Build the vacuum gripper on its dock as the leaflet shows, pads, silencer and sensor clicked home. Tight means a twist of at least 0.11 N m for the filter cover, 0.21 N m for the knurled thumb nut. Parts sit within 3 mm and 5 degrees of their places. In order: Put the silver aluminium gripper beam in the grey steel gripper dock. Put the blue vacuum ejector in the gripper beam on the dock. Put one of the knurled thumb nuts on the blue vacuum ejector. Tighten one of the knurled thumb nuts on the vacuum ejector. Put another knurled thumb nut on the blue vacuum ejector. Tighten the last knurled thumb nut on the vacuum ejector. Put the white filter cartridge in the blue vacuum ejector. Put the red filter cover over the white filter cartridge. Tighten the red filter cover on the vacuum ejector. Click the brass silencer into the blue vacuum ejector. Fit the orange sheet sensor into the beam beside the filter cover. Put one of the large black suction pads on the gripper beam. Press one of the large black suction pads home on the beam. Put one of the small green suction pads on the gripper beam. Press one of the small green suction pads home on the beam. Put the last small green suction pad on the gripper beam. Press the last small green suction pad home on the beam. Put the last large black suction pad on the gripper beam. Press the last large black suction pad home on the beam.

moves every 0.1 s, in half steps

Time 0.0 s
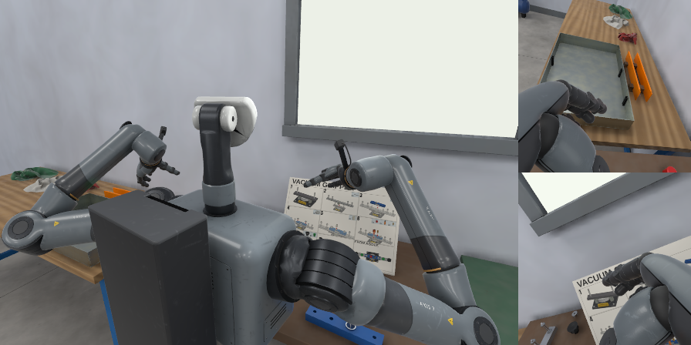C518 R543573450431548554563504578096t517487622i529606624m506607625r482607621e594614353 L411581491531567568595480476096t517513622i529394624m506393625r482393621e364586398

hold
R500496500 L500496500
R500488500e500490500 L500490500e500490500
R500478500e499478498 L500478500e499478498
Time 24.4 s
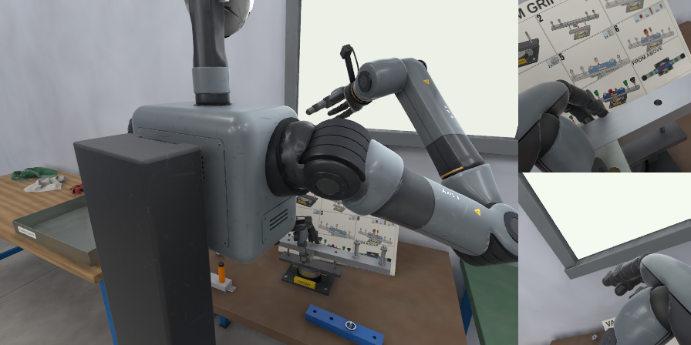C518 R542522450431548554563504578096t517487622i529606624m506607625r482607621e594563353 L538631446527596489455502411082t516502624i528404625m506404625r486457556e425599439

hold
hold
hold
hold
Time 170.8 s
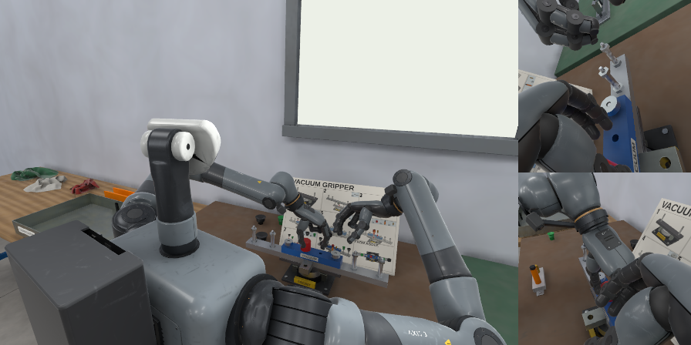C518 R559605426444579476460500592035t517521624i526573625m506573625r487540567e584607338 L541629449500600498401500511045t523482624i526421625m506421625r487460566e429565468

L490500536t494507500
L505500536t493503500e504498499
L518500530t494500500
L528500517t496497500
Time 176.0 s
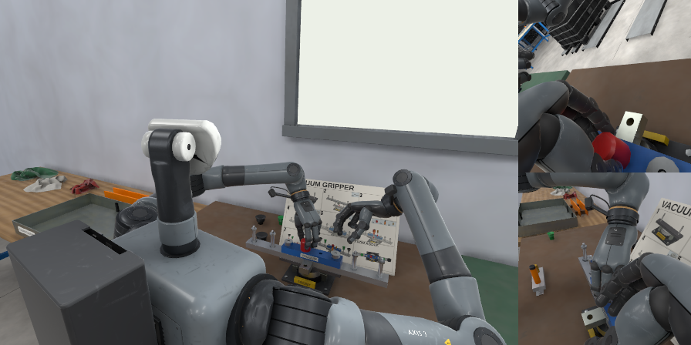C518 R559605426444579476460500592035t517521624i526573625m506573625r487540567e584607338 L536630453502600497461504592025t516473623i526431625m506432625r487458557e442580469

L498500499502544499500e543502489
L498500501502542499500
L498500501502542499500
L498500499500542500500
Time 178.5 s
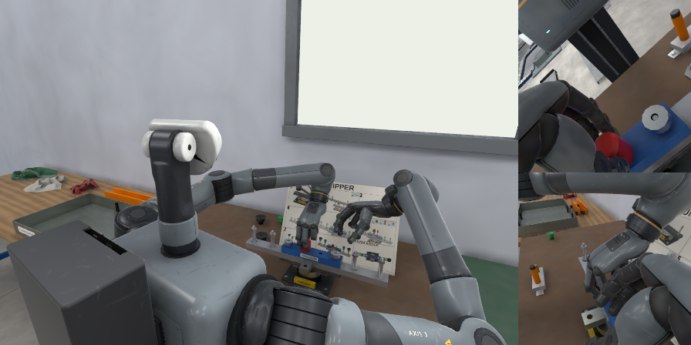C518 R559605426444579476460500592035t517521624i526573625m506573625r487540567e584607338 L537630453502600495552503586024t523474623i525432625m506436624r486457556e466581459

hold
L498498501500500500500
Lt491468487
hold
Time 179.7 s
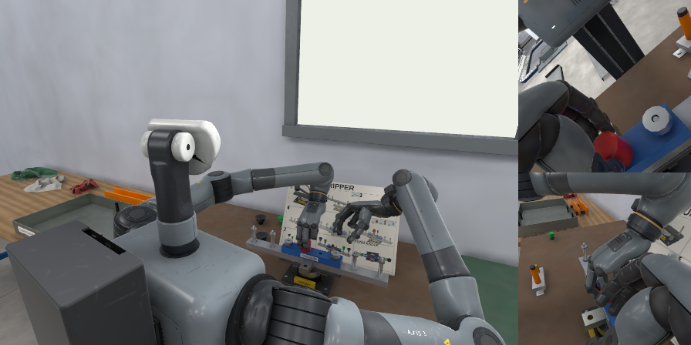C518 R559605426444579476460500592035t517521624i526573625m506573625r487540567e584607338 L537630453502600495547503588025t518474623i526431625m506434625r486457556e466581459

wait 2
Lt496482495i500511498m500508497
Lt500498500i500501500m500501500
Lt500501500i500499500m500499500
Lt499501500i500499500m500498500
L498500501t499501500i500498500m500498500
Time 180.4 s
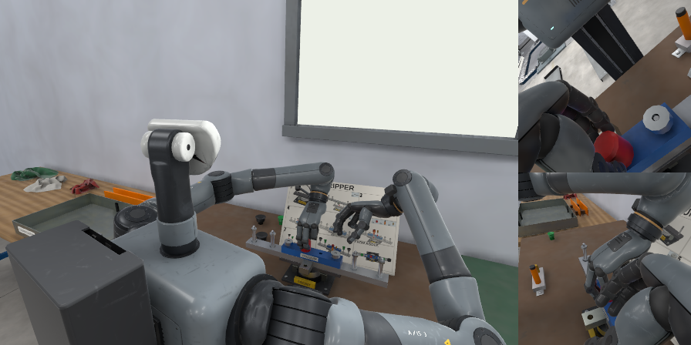C518 R559605426444579476460500592035t517521624i526573625m506573625r487540567e584607338 L537630453502600495549503587029t519477624i526429625m506433625r486457556e466581459

Lt499502500i500498500m500497500
Lt499507499i501493499m500491499r500501503
Lt498510499i501493499m500487499r500501505
Lt499507500m500491500r500501505
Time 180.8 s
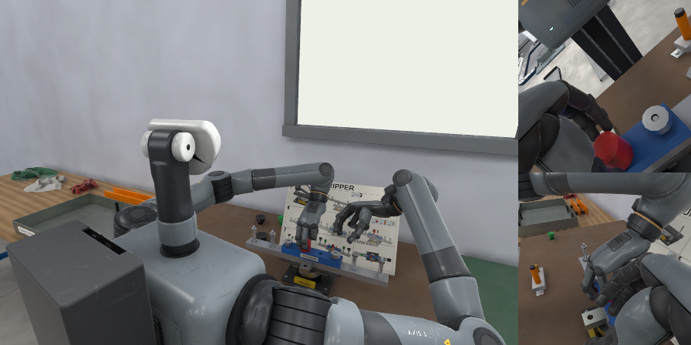C518 R559605426444579476460500592035t517521624i526573625m506573625r487540567e584607338 L537630453502600495549503587045t517484623i526422624m506422624r487458560e466581459

Li500498500m500497500r500501505
Lr500501505
Lt500499500r500501504
Lr500501503
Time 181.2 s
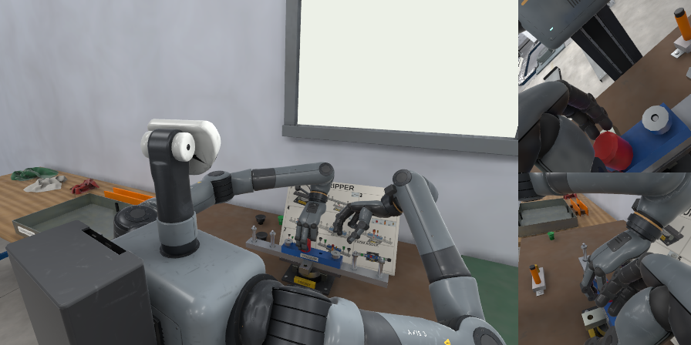C518 R559605426444579476460500592035t517521624i526573625m506573625r487540567e584607338 L537630453502600495549503587048t517486623i526421625m506421624r487459565e466581459

hold
hold
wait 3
L498488501500504500500
L494466500502508499500
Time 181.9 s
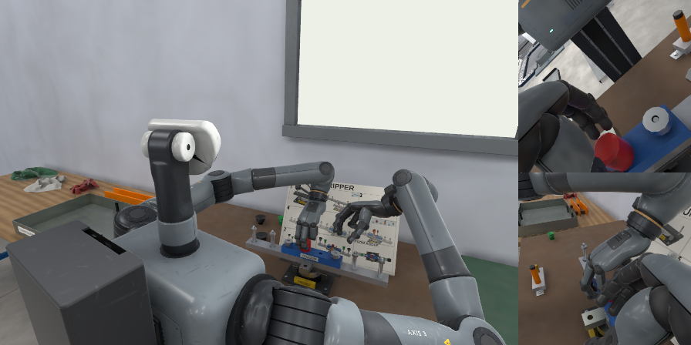C518 R559605426444579476460500592035t517521624i526573625m506573625r487540567e584607338 L537628454502600495551503586047t517485623i526421625m506421624r487460566e466581459

L490450501502500501500e492460500
L485452505503480503500e478454509
L479460506504468505500e465468517
L470470511502464508500e456482522
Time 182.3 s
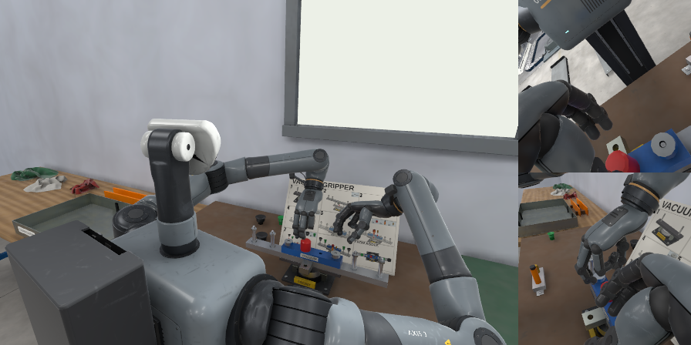C518 R559605426444579476460500592035t517521624i526573625m506573625r487540567e584607338 L534619454500600498540502592047t517485623i526421625m506421624r487460566e462573461

L465476517502462508500t500505500i500495500m500495500e448482522
L464480519500462506500t500508500i501492500m500492500
L464484519500464506500
L465488521500464508500
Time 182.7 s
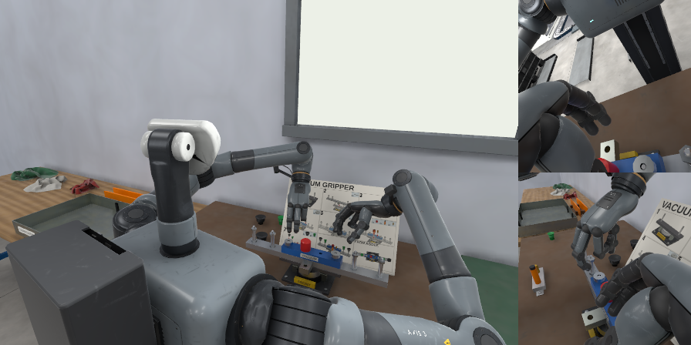C518 R559605426444579476460500592035t517521624i526573625m506573625r487540567e584607338 L525614459494600499510502600062t517492623i527414625m506414624r487460566e450570465

L464490526500464508500m500498500
L464492528500464506500
R489502503500498500500 L465492529498464507500e448488507
R467508510499494498500 L465492529498464507500
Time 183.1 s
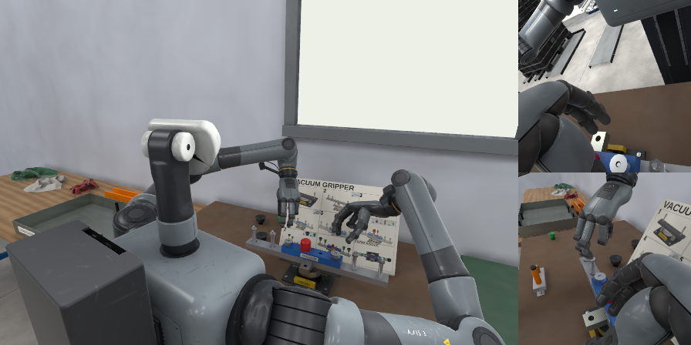C518 R557606427444579475459500591035t517521624i526573625m506573625r487540567e584607338 L517612465489599496482502598063t517493623i527413625m506413624r487460566e439568468

R441518520501488498500 L468494531498462507500
R416524532501482498500 L468496533498464507500
R403526538501480498500 L469496537496464507500
R397526538503478497500 L469498537496464507500
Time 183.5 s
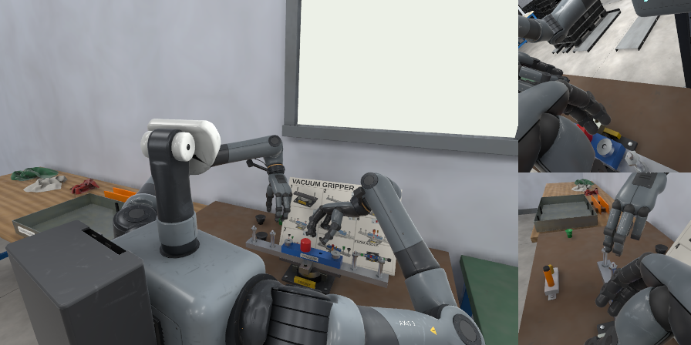C518 R539611434449580468447500585035t517521624i526573625m506573625r487540567e581611347 L511612472485598491455502589063t517493623i527413625m506413624r487460566e429567469

R397526538503478497500 L469498537495464506500
R398524537503478495500 L471498536495464506500e463490497
R397524538503478497500 L474498537495464506500
R397524538503480497500 L474498539495464506500
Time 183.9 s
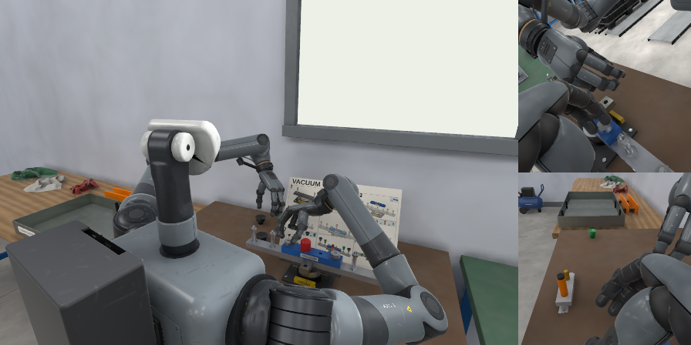C518 R517616442458582462433500574035t517521624i526573625m506573625r487540567e576613362 L505611480484597483433502574063t517493623i527413625m506413624r487460566e421566468

R397524538503480497500 L475500541495464506500
R399524539503478497500 L475500541495464506500
R398526537506478498500 L475500541495462504500
R398526537506480498500 L477502541493462504500
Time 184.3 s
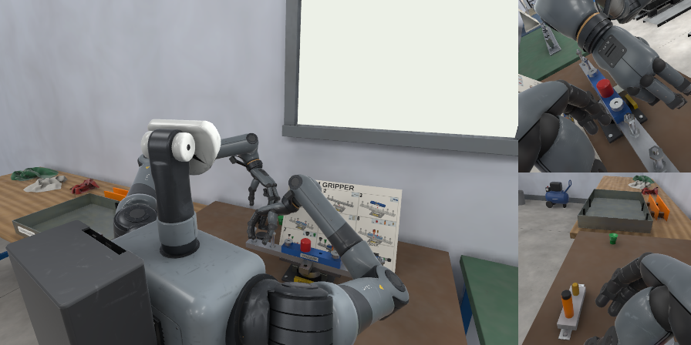C518 R495622450466584457422500562035t517521624i526573625m506573625r487540567e565613378 L499611489486596475415501552063t517493623i527413625m506413624r487460566e415566468

R400528537504480499500 L479502540493464504500
R400532535504478499500 L479502542494464502500
R401540532506478498500e430488557 L480502544494464502500e479494494
R405548531506480498500 L480502544492464502500
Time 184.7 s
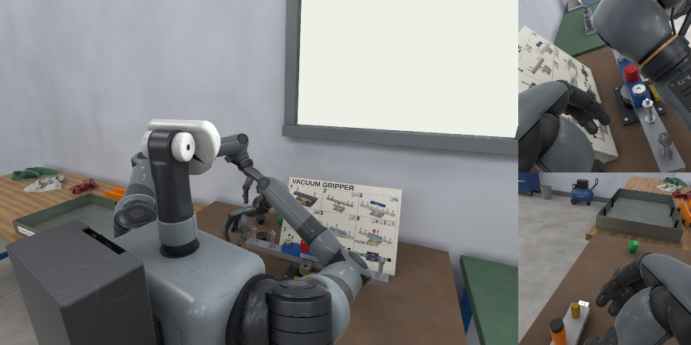C518 R474630457475585455412500548035t517521624i526573625m506573625r487540567e551611392 L495612498492594466404501527063t517493623i527413625m506413624r487460566e410566467

R418554525504482499500 L482502543492464502500
R438560515504482499500 L482504543494464502500
R462556505504486499500 L484504545494464500500
R483540499 L486504542494464500500
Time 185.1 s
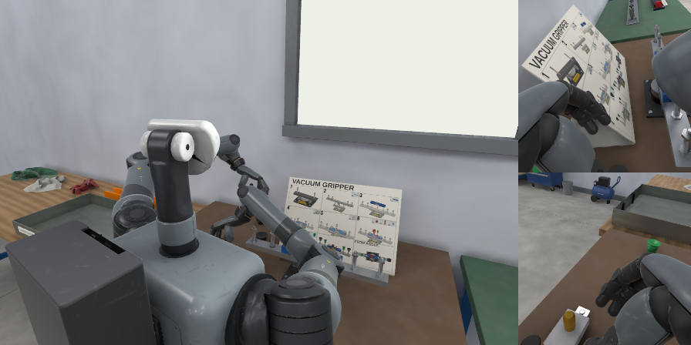C518 R462642460481586453407500537035t517521624i526573625m506573625r487540567e537612398 L492613507501592460400501500063t517493623i527413625m506413624r487460566e406567466

R495524497502498499500 L486504542494464500500
R501512496 L488502541493464498500
L486504544493462498500
R500500500 L486506544493462498500e488496495
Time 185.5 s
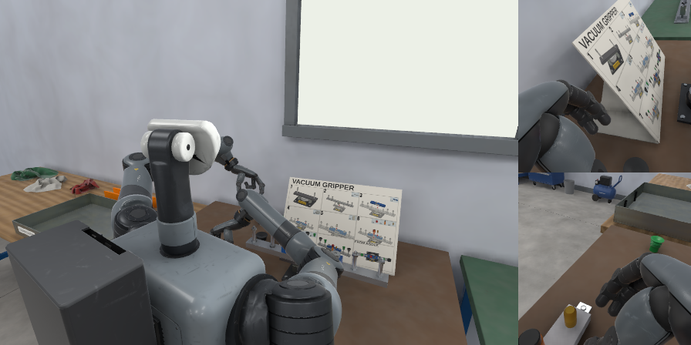C518 R461644459482587454407500537035t517521624i526573625m506573625r487540567e536613398 L490614517513589457404500472064t517493623i527413625m506413624r487460566e403567465

L488506543493464498500e490496495
L488504543493464496500e491498497
L490506543493464496500
L490506543494464495500
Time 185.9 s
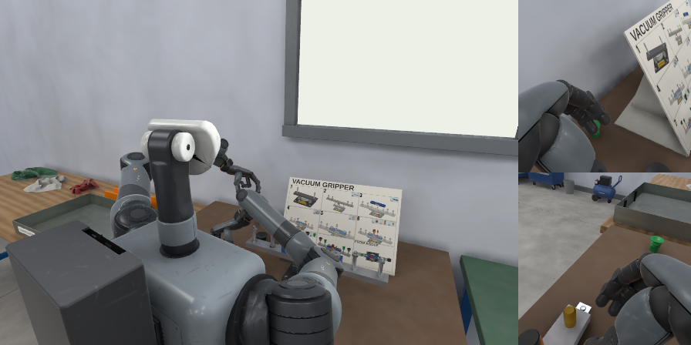C518 R461644460482587454407500537035t517521624i526573625m506573625r487540567e536613398 L488615526527586457415500447064t517493623i527413625m506413624r487460566e401567464

L492508542494462495500
L492508542494462495500
L494508542496464495500
L496508543496464495500
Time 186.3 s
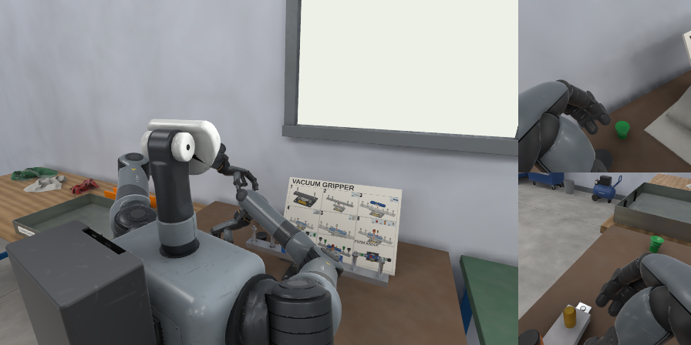C518 R461644460482587454407500537035t517521624i526573625m506573625r487540567e536613398 L487617536541583463433500425064t517493623i527413625m506413624r487460566e399567464

L496510541496464493500
L498512540496464493500e499494496
L498514536496466493500e504490499
L503514530498470494500
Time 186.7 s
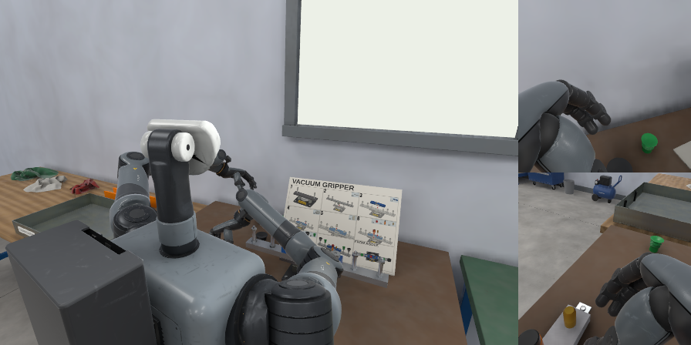C518 R461644460482587454407500537035t517521624i526573625m506573625r487540567e536613398 L487620545553580472455499411064t517493623i527413625m506413624r487460566e400566464

L504516522499476496500
L505516509499486498500
L503512503501494498500
L502506499
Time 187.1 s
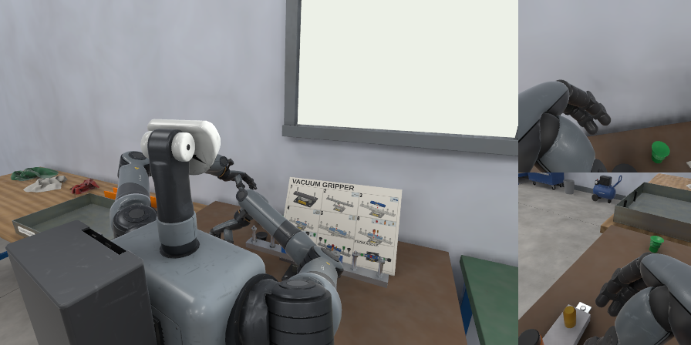C518 R461644460482587454407500537035t517521624i526573625m506573625r487540567e536613398 L488623547557579477463500407064t517493623i527413625m506413624r487460566e400566464

L499502498500498500500
L500500500
hold
hold
R490504488
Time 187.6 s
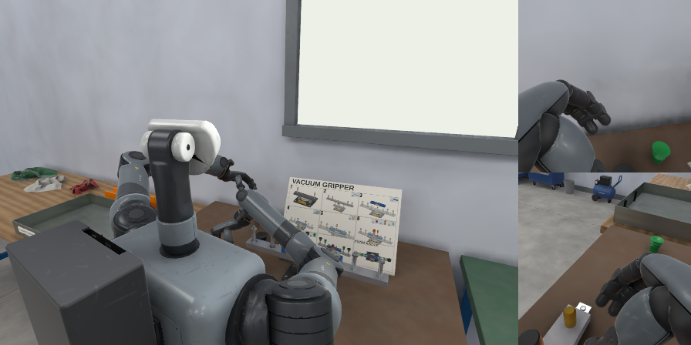C518 R461644460482587454407500537035t517521624i526573625m506573625r487540567e536613398 L488623547557579478464499407064t517493623i527413625m506413624r487460566e400566464

R478510475
R472514469
R474516468
R479522473498498501500
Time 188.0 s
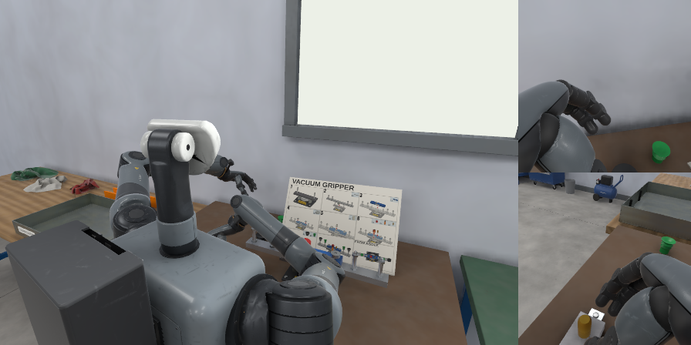C518 R457646454482587454407500537035t517521624i526573625m506573625r487540567e537617396 L488623547557579478464499407064t517493623i527413625m506413624r487460566e400566464

R485528479
R492526486
R497520490
R498510494
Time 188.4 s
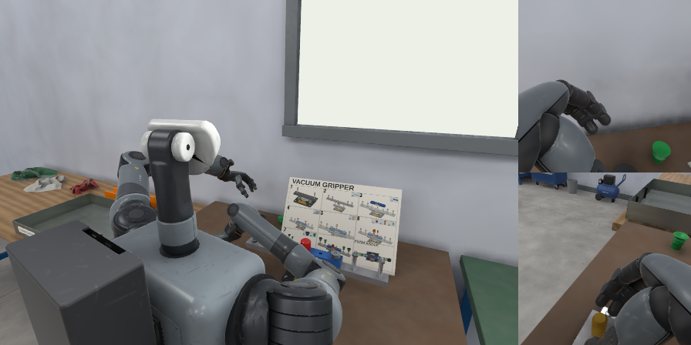C518 R454652450482586453407500536035t517521624i526573625m506573625r487540567e537620394 L488623547557579478464499407064t517493623i527413625m506413624r487460566e400566464

hold
hold
Rt500507500i500495500m500495500
hold
Rt500507500i500495500m500495500
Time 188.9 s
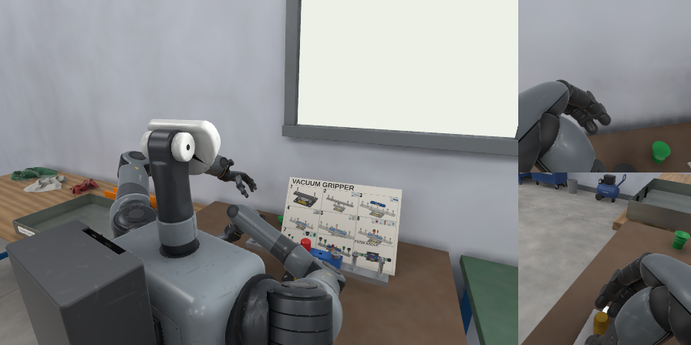C518 R454653450482586453407500536027t517525624i526569625m506569625r487540567e537620394 L488623547557579478464499407064t517493623i527413625m506413624r487460566e400566464

Rt500506500i500495500m500495500
Rt500505500i500495500m500495500
Rt500506500i500495500m500495500
Rt500506500i499495500m500495500
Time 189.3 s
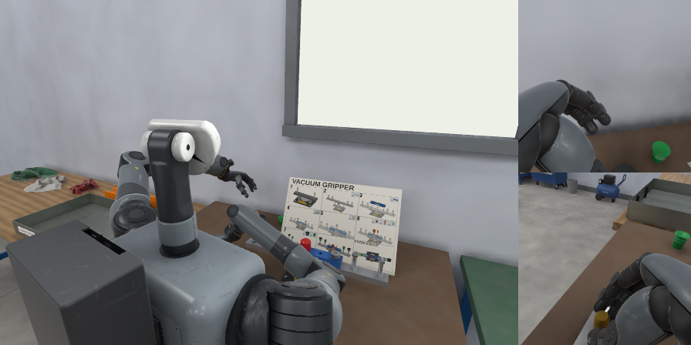C518 R454653450482586453407500536015t517532624i525563625m506564625r487540567e537620394 L488623547557579478464499407064t517493623i527413625m506413624r487460566e400566464

Ri499495500m500495500
Rt500500499m500495500
Rt500504498i500498499m500499499
Rt502517494i499493497m500495497r500500499
